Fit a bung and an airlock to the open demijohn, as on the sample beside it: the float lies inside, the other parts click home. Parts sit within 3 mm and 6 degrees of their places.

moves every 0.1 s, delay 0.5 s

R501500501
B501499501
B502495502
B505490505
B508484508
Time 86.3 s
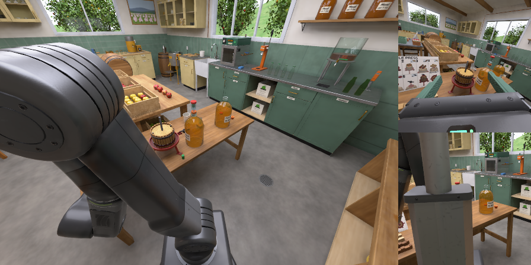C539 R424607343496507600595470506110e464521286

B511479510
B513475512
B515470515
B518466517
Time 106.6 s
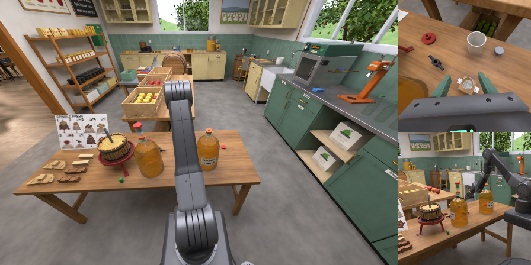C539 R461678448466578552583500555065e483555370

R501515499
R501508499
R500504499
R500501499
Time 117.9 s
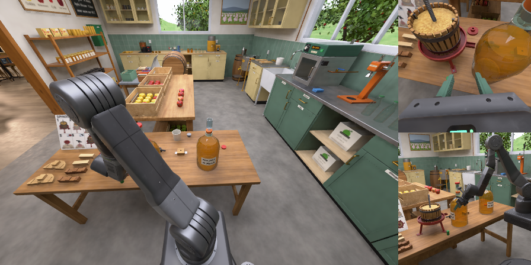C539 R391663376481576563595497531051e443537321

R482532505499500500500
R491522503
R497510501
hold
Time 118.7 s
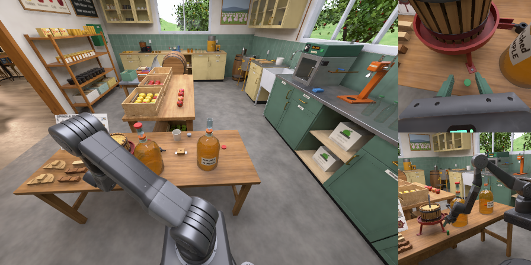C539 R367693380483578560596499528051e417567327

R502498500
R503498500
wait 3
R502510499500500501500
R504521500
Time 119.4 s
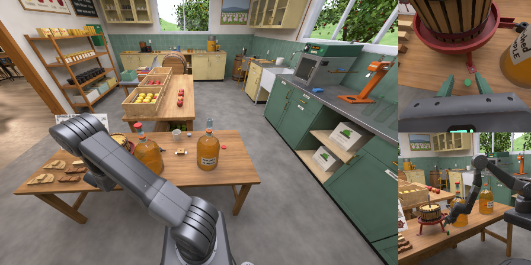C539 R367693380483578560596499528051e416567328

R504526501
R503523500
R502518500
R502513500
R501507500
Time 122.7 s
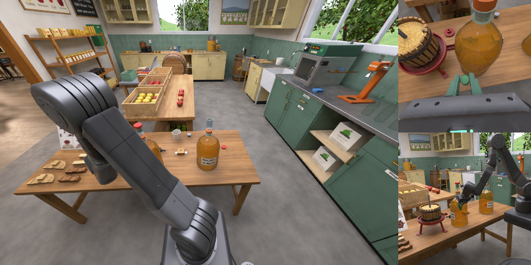C539 R404656377504578563600501493022e442536315

R545470516500509499500
R546471518500509499500
R546472519500509500500
R546474519501509500500
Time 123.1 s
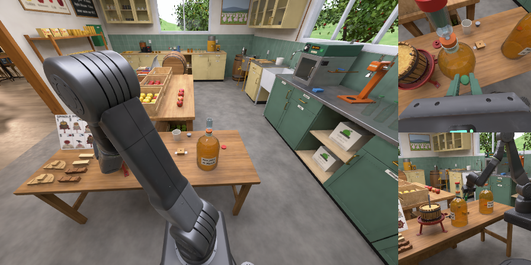C539 R422640380512578562598501480022e459526310

R546475519501509499500
R546475520500509499500
R547476520500509500500
R547477520501509500500
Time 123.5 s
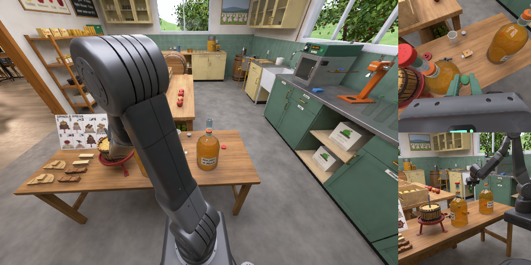C539 R441628388520578559594500467022e474520307

R547477520501508499500
R548478520500508499500
R548479521500509499500
R548480521501509499500
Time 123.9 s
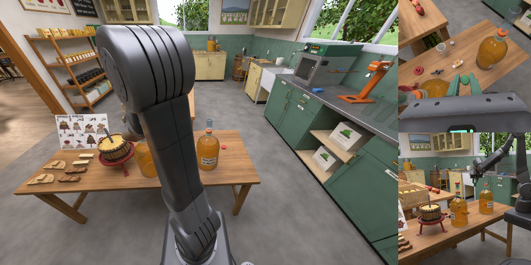C539 R460617396528578556589500455022e485518303

R549481520501509499500
R550483520500509499500
R550487521500508499500
R549491521501508500500
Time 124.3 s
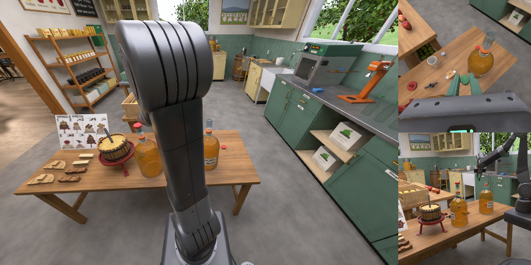C539 R481608405534578552583500444022e491517301

R543497517501507500500
R532505512500505499500
R518508508500503499500
R507504503
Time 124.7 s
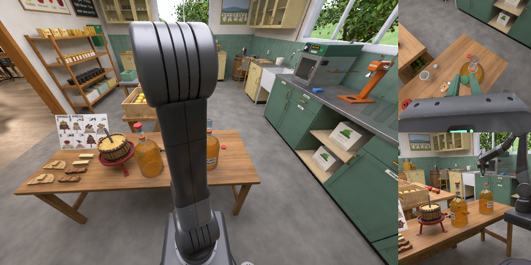C539 R499601412541578548576500435022e493517304

hold
R500499499
hold
hold
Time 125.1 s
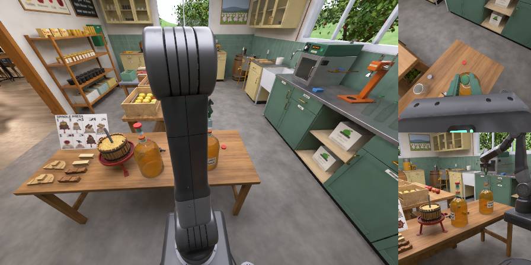C539 R517600419545578544569500428022e494518310

hold
R499500499
hold
hold
hold
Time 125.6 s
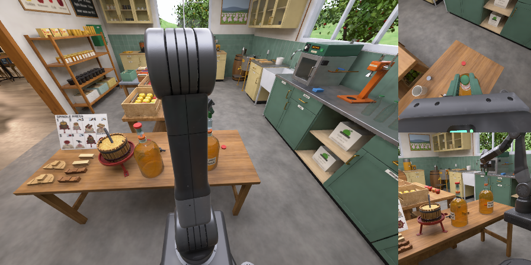C539 R519601420546578543569500427022e495518312

R500505499
R499510499
R499512500
R500512499
R501513499
R500513499
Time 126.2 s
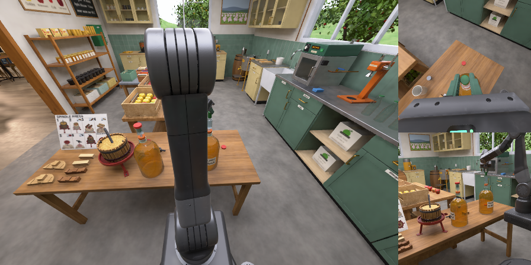C539 R518601420546578543569500427022e495518312

R500511499
R500508499
R500505499
R500502499
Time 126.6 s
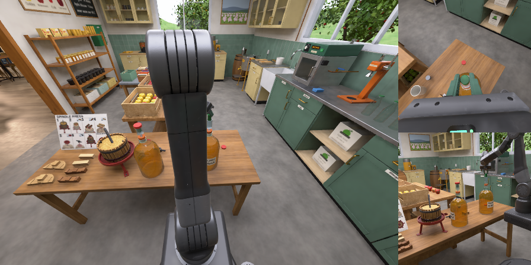C539 R518606420546578543568500427022e494519314

hold
R500500499
hold
hold
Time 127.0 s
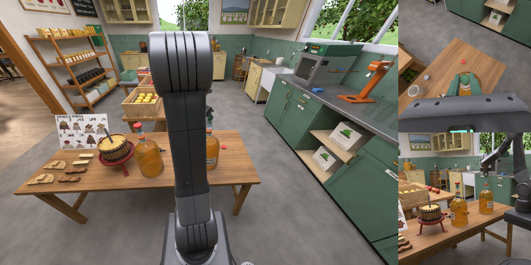C539 R518611420546578543569500427022e494519316

R500499499500500500522
hold
hold
hold
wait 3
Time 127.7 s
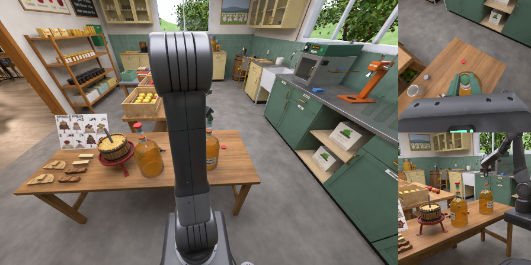C539 R518612420546578543569500427022e494520317

hold
R507491503500501500528
R515484507501502500500
R530489511502503500500
R544499515502504499500
R551508515501505498500
R550512514502504498500
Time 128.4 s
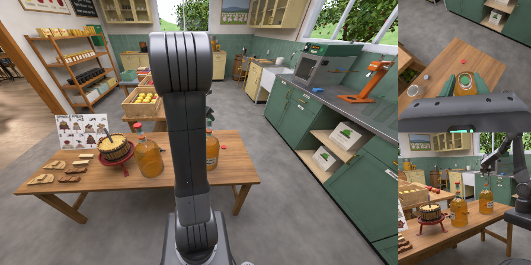C539 R518612420546578543569500427044e494520317

R549517513502502497500
R548521513502500496500
R544527513502497495500
R539532514502494494500
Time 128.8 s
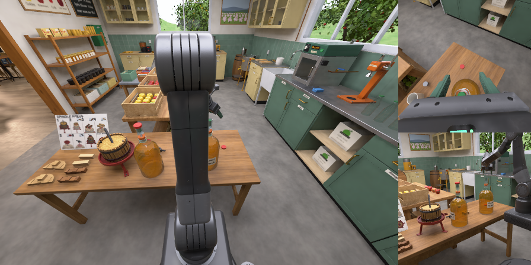C539 R528608424547577543566501425069e497520320

R530538514500490495500
R521542514498486496500
R511542514497483498500
R504539514497482501500
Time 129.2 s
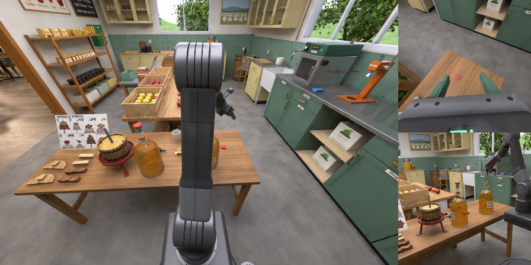C539 R549614431552575542563501422072e503525331

R499535514498481504500
R497531514498481505500
R496529513499481505500
R495529512500481504500
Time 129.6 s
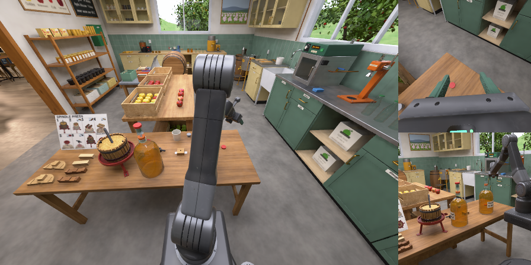C539 R565629437552571548571496429072e513532343

R494530511500482504500
R492530511501482504500
R492531511502481504500
R491531511502481503500
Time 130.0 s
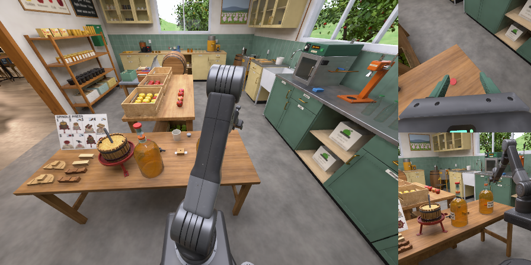C539 R567646444536574557587495450072e522539351

R491532511502481502500
R489532511501481501500
R488535513500482499500
R487537515500482498500
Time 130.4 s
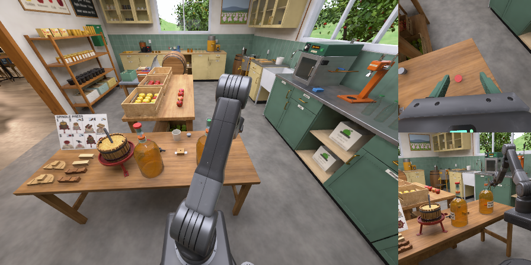C539 R564661450513576564598501479072e531548358

R486538516499482497500
R487537516498483497500
R489533511498488498500
R494527506499494498500
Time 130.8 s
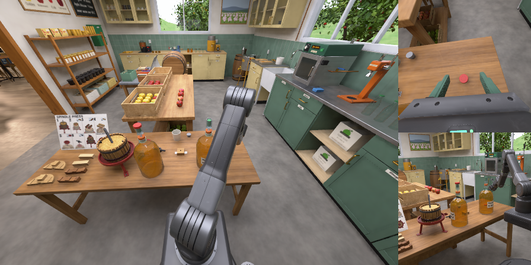C539 R561673454494575566600505504072e539561366

R497514502500498499500
R498504500
hold
hold
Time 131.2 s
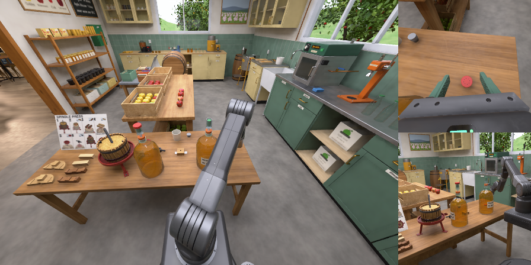C539 R555692462478577560594501533072e544577374

hold
hold
hold
R499498499
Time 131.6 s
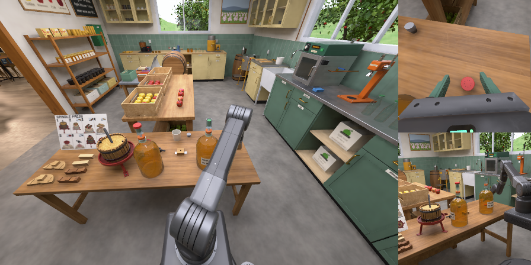C539 R553699464476578558592500539072e545584377

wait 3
R501510499
R503521499500499500500
R504526499
R503524498
R501519498
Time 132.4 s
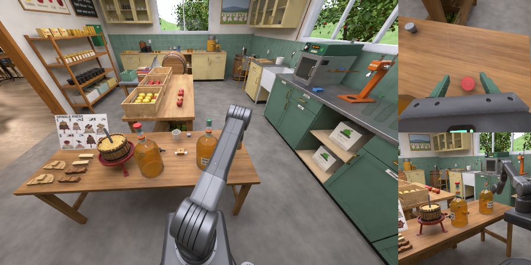C539 R553699464476578558592500538072e545583377

R500513499
R499507500
R499503499
R499500499500500499500
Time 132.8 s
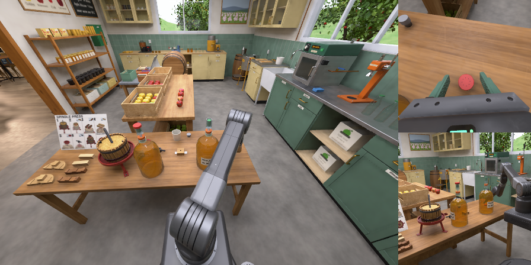C539 R555708464475578558592500539072e547590378

hold
hold
hold
R499499499500500500460
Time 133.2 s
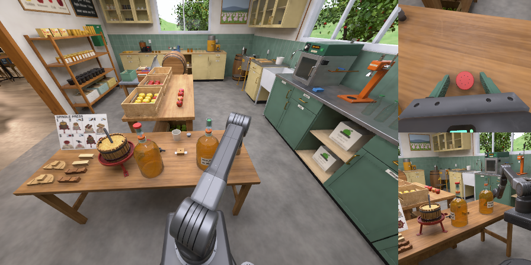C539 R555714464475578558592500539072e547595380

R499499499500500500460
R500499499500500500460
hold
R499499499501500500460
R499499499501500500460
R499499499500500500490
